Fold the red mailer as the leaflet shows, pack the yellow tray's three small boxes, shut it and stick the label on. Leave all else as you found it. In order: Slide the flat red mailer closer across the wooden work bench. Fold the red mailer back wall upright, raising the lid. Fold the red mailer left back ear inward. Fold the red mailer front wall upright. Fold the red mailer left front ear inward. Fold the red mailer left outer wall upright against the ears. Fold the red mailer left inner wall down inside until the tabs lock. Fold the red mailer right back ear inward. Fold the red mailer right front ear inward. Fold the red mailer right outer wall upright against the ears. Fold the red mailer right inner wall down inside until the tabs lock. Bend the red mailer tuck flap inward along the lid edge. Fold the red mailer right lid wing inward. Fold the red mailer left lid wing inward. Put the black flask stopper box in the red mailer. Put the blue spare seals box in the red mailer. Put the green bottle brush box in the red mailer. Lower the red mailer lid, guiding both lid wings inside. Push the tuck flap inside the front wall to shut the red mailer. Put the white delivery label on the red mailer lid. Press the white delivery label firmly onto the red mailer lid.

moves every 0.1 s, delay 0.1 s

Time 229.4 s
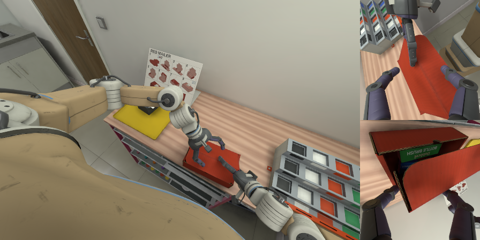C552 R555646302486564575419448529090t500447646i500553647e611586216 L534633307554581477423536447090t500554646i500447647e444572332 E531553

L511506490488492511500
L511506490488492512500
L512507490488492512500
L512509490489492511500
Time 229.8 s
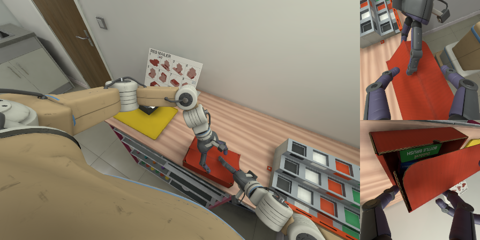C552 R555646302486564575419449529090t500447646i500553647e611586216 L540637302542584465427508432090t500554646i500447647e456572331 E531553

L512512490493495508500
L510513492497498504500
L505508495499499501500
L501503498
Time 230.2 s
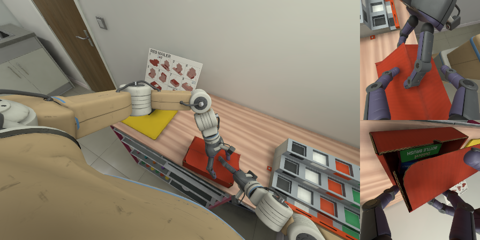C552 R555646302486564575419448529089t500447646i500552647e611586216 L544642299536584460431495428090t500554646i500447646e466572327 E531553

Rt500502501
Ri500499500
R502498498
R518493493499500501500i500500499
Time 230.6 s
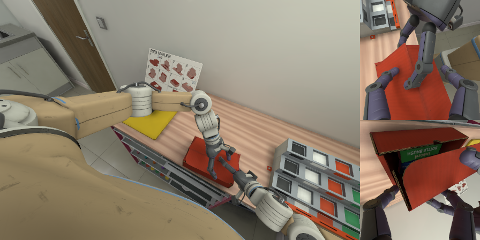C552 R555646302486564575419449529088t500446646i500551647e611586216 L545643299536584460431495427091t500554646i500446646e467573326 E531553

R535490490497500502500i500501500
R540494495492501504500t500499499i500502500
R536500504487502506500e519470510 Li500502501
R532504511484503507500
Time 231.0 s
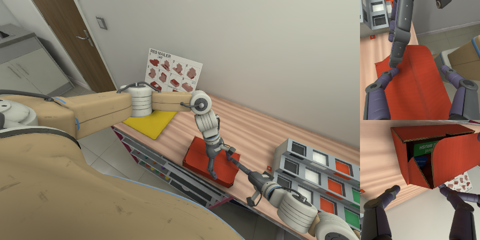C552 R568644300484569571422448533088t500448646i500552646e619579212 L545643299536584460431495427091t500554646i500446646e467573327 E531553

R528507514483503508500t500499500
R522513521484503507500
R517520528487502505500
R507527533493501503500
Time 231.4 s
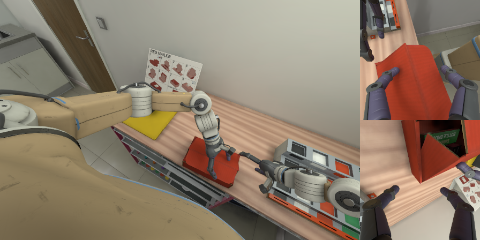C552 R580650307479581555429449548089t500446646i500553646e621571221 L545643299536584460431495427090t500553646i500446647e467573326 E531553

R500530536 Li500502500
R495530530
R494527523
R494524512 Li500502500
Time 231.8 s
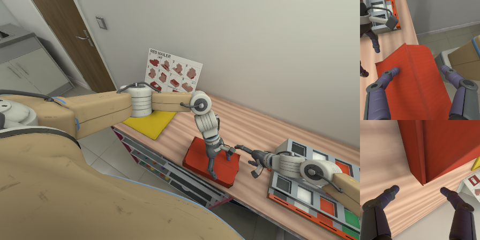C552 R580662321477583551431449551089t500446646i500553646e609575236 L545643299536584460431495427090t500553646i500447647e467573326 E531553

R494521504
R496511499500500499500
R498502499
Li500503500
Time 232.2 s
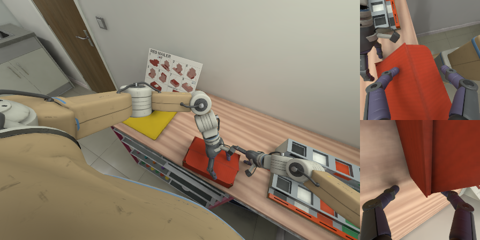C552 R579670323477583551430449551089t500446646i500553646e601579241 L545643299536584460431495427091t500553646i500446646e467573326 E531553

hold
hold
Li500503501
hold
Li500504501
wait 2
R496499494 L500501499505500497500t500488500i500501500
R494500491 L500503500510500495500i500499500
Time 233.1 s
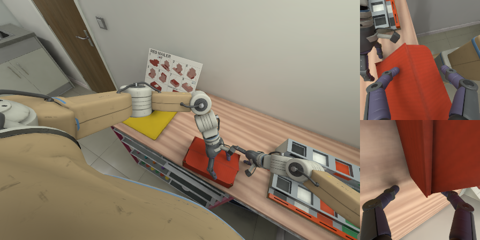C552 R579670323477583551430450551089t500446646i500553646e600579241 L545643299536584460431495427090t500553646i500447647e467573326 E531553

R495500493 L501503500512500494500i500499500
L501503501512500494500t500495500i500499500
L502503502513500493500
R499498499 L502504502513499493500t500502500i500509500
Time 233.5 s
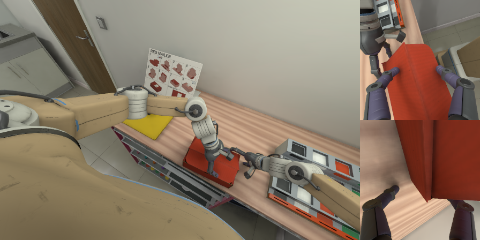C552 R577670321477583551430450551089t500446646i500553646e602580240 L546645300543586473431512428079t500542646i500447647e463576326 E531553

L502504500512499493500
L501504500512500493500t500498500i500513500e492506499
L501504501513500493500t500495500i500510500
L501503501512500494500t500494500i500509500
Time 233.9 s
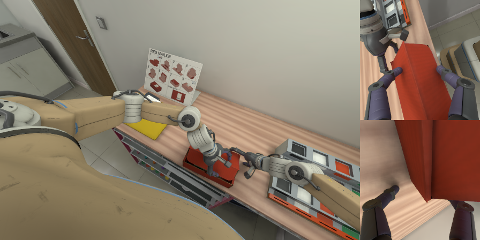C552 R577670321477583551430450551089t500446646i500553646e602580239 L547647301551585489434531432072t500544646i500454647e459579325 E531553

L500501500508499496500t500493499i500508499
Lt500493499i500508499
Lt500493500i500509499
Lt500494500i500509499
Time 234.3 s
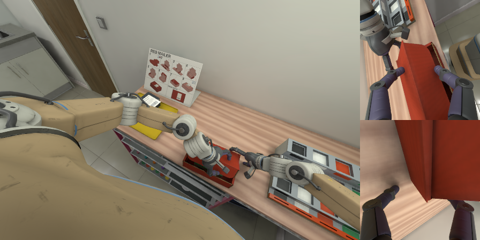C552 R577670321477583551430450551089t500446646i500553646e602580239 L548647302556583499436543436062t500538645i500459646e456581324 E531553

Lt500494500i500510499
L499500499i500510499
Li500511499
hold
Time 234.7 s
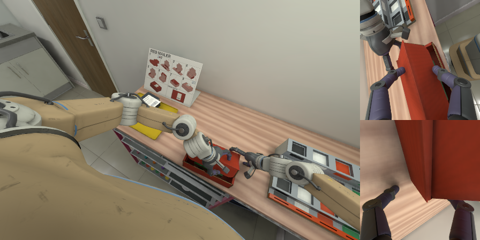C552 R577670321477583551430449551089t500446646i500553646e602580239 L548647302556583499437543436057t500535646i500461646e456581324 E531553

L499499499
L499501499499500501500i500509499
L499505499498500501500
L498509498498500501500t500496499
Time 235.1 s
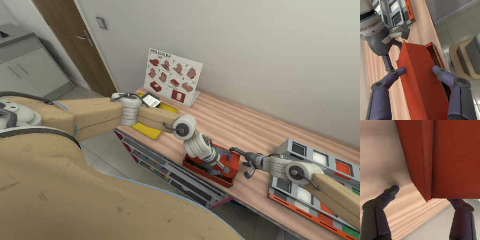C552 R577670321477583551430449551089t500446646i500553646e602580239 L548648301556583499436542435055t500534646i500462646e456581324 E531553

L497510497t500494499i500508499
L497511497501500500500
L496511496i500506500
L497508497502500499500
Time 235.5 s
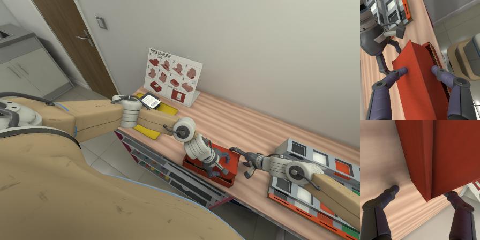C552 R577670321477583551430449551089t500446646i500553646e602580240 L547652300555583498436541435050t500532645i500466646e456583323 E531553

hold
Lt500498500i500503500
Lt500499500i500502500
Lt500501500i500501500
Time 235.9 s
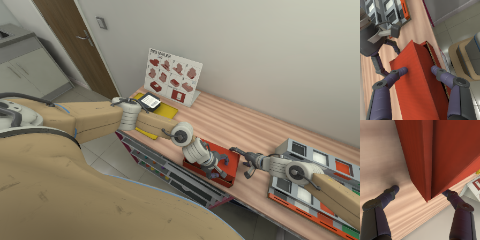C552 R577670321477583551430450551089t500446646i500553646e602580240 L547654300556583499436543436050t500532646i500466646e455584322 E531553

L499501499497500502500t500499500
L498503498492499505500t500499500i500501500
L498505497490499507500t500501500i500498500
L498507497492500506500t500503500i500497500
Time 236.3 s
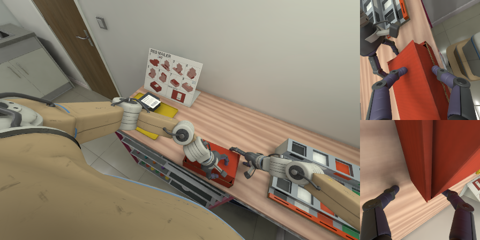C552 R577670321477583551430450551089t500446646i500553646e602580240 L547654299555583497435540435052t500534646i500465646e456584322 E531553

L498509496494500503500t500504500i500497500
L498509497i500498500
L498509497498500501500
L499509498
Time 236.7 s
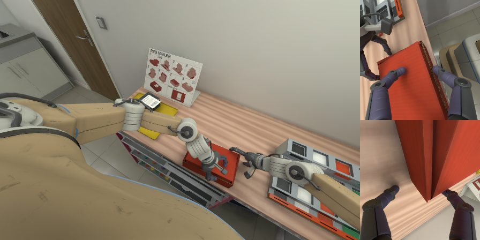C552 R577670321477583551430450551089t500446646i500553646e602580239 L546658298550586488434529431058t500536646i500462646e458584321 E531553

L499509498499500501500i500499501
L499508498
L499506498
hold
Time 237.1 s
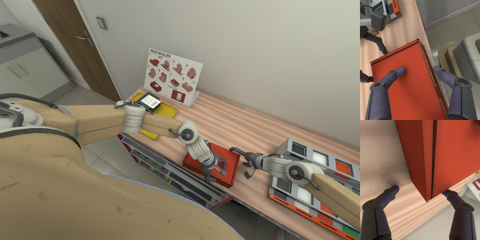C552 R577670321477583551430450551089t500446646i500553646e602580239 L545662297549586487433527430060t500537646i500460646e459585319 E531553

hold
R510483497t500507500i500494500 L489483502t500494500i500506500e493491510
R520467493t500513500i500488500 L477468505t500488500i500512500e481485519
R522459482i500488500e538476480 L465466511i500512500e468483522
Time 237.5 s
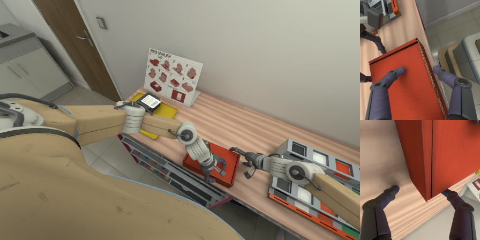C552 R579668321477583551430450551088t500447646i500552646e604579239 L544661298549586487433527430059t500536646i500460646e458585320 E531553

R516460469i500488500 L456475516t500490500i500512500
R513461462t500503500i500495500 L451479519t500495500i500510500
R512464462t500503500i500495500 L453481518t500497500i500505500
R507478476t500504500i500497500 L470488511i500505500
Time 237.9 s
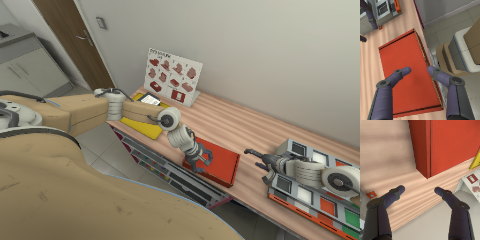C552 R587652310478583551430450551063t500459646i500539647e620570226 L527649304549586487434527430032t500523646i500474646e440578328 E531553

R502492491t500501500i500498500 Lt500494499i500508498
Rt500508499i500487498 L499499501t500499500i500502500
Rt500501500i500499500 Lt500493498i500509497
Rt500509499i500488498 Lt500503501i500498501
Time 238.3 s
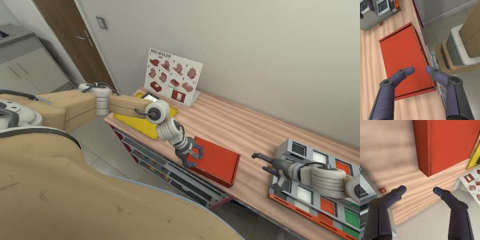C552 R589646305478583551430450551055t500463646i500535646e624567221 L520647307549586486433527430021t500519645i500481646e433575330 E531553

Rt500498500i500505501
L497499499
L497499499
hold
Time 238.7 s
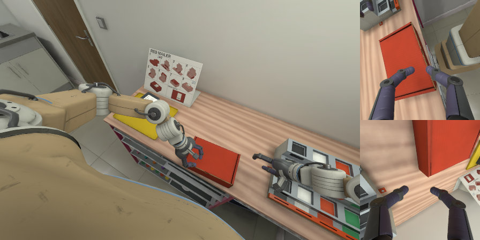C552 R589646304477583551430450551049t500466646i500532646e624566221 L520647307549586486433527430024t500521646i500480646e433575329 E531553

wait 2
R499498499
L499498499
Re502502502 Le503501504
Re503505502 Le503504506
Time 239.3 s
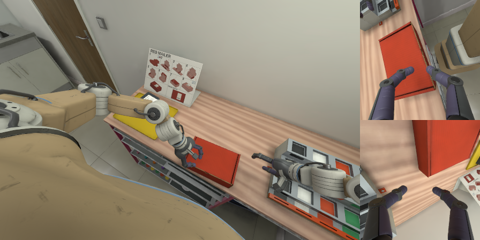C552 R589646304477583551430449551054t500464646i500535647e624566221 L519646307549586486433527430025t500522646i500480646e433575329 E531553

R500498499e504508501 Le504508506
Re503508501 L500497499e504508505
Re503509501 Le504509506
Re504510502 L500498499e505509507
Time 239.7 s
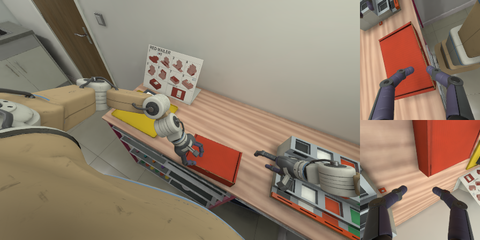C552 R589639304477583551430450551054t500464646i500535647e626562220 L519640307549586487433527430026t500522646i500480646e433571332 E531553

Re504511502 Le505510507
Re503510502 Le505509506
Re503509502 Le505508506
Re502509503 L499499499e505508506
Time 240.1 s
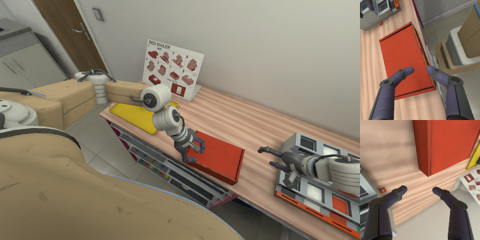C552 R589630304477583551430450551054t500464646i500535647e627558220 L519631307549586487433527430026t500522646i500480646e434567334 E531553

R499499499e502508503 Le505507505
Re501507502 Le504505504
R499499499e500505502 Le504504503
Re500504502 L499500499
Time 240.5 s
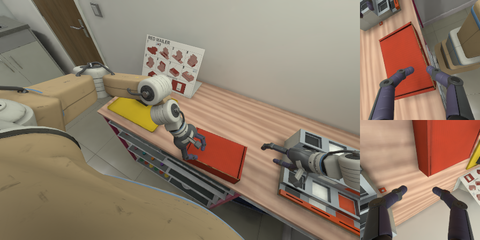C552 R589624304477583551430450551054t500464646i500535647e629555220 L519624307549586487433527430026t500522646i500480646e436563336 E531553

L499500499
hold
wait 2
L500499498
L505498497499500498500
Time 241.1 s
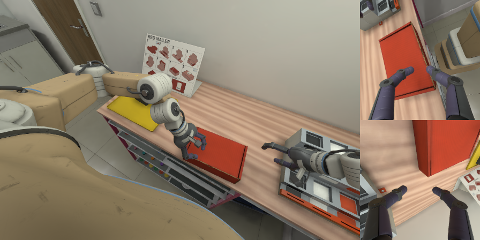C552 R589623304477583551430450551054t500464646i500535647e629554220 L519623307549586486433527430026t500522646i500480646e436562337 E531553

L512495495498500494500
L521492494497500489500
L529489495496499484500
L536485499496497480500
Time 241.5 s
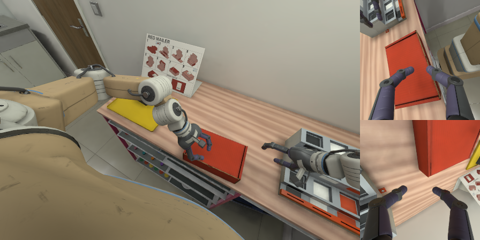C552 R589623304477583551430450551054t500464646i500535647e629554220 L526621305558580484437531429026t500522646i500480646e436565336 E531553

L538481508498494477500
L537478521501490475500e487527482
L532477537504485474500e484530477
L521480553508480476500e482530474
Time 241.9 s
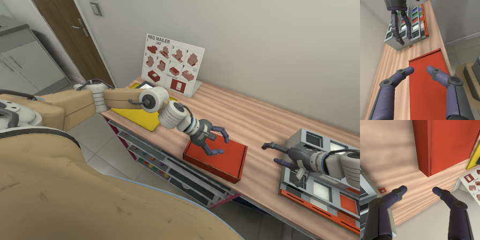C552 R589623304477583551430450551054t500464646i500535647e629554220 L543613311581558489456547423026t500522646i500479646e432574330 E531553

L505486569512474479500e479529471
L484496581515470485500e478527469
L461507588517466491500e477525466
L437517589518463499500e477522464
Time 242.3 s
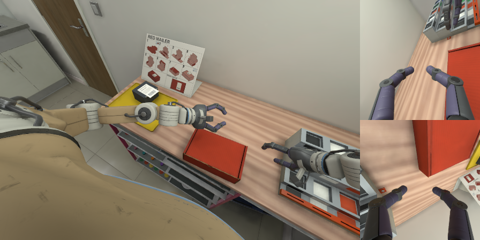C552 R589623304477583551430450551054t500464646i500535647e629554220 L543608342589534529499567426026t500522646i500479646e424585319 E531553

L415526582519461506500e477519464
L398531570517461513500e479516464
L388531554515463518500e481512466
L382530538512465521500e483509468
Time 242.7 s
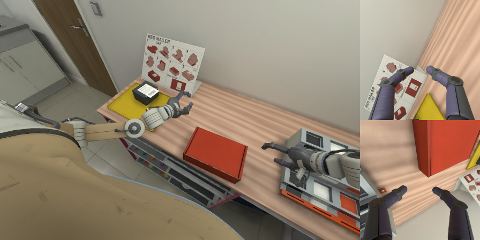C552 R589623304477583551430450551054t500464646i500535647e629554220 L506619375557529577523584451026t500522646i500479646e413592306 E531553

L387525521509468522500e487507472
L394520510507471522500e489505475
L411513500505477519500e493504479
L428509495503481516500
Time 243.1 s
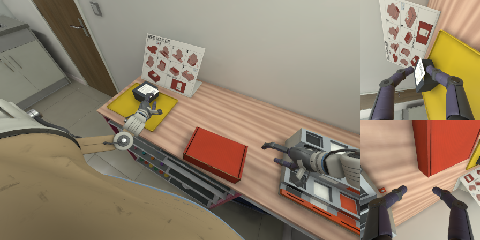C552 R589623304477583551430450551054t500464646i500535647e629554220 L465629384518529594514594468026t500522646i500479646e405593294 E531553

L448505494501486512500
L469502495501491508500
L486499498
hold
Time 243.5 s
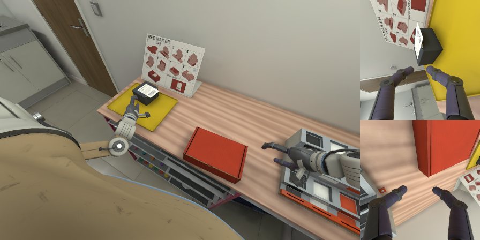C552 R589623304477583551430450551054t500464646i500535647e629554221 L442632382494528596503596472026t500522646i500479646e402593289 E531553

hold
hold
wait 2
L501498499
hold
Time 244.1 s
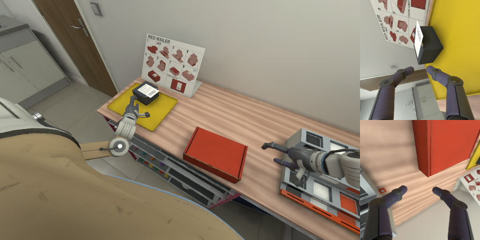C552 R589623304477583551430450551054t500464646i500535647e629554221 L441632382493527596502596473026t500522646i500479646e403594289 E531553

hold
hold
L515503509
L530508519
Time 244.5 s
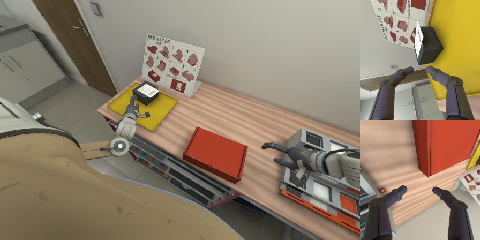C552 R589623304477583551430450551054t500464646i500535647e629554221 L442632383492527596502596473026t500522646i500479646e403594289 E531553

L538509525
L537509524
L537509524
L535508522
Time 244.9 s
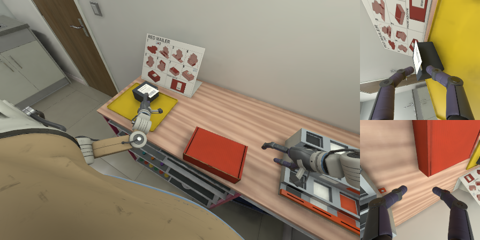C552 R589623304477583551430450551054t500464646i500535647e629554220 L457636393492527596502596473026t500522646i500479646e418600294 E531553

L521504513
hold
L499499499
hold
